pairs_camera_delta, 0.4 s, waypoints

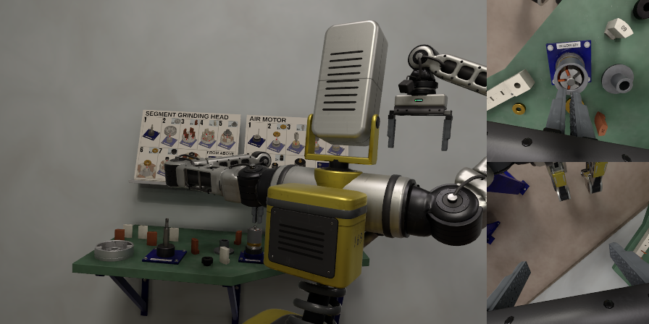R 431 -43 882, -5 100 7, -81 -8 58, 110. L 49 202 1243, -5 100 7, -92 -7 38, 8. Base. Camera 418, 5 -100 -7

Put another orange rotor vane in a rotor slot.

R: position x=+0 y=+0 z=+0 | L: position x=+60 y=-2 z=+15 rotation rx=+0.8 ry=-10.8 rz=-0.9 grip=+1 | base forward=+0 left=+0 turn_left=+0.0
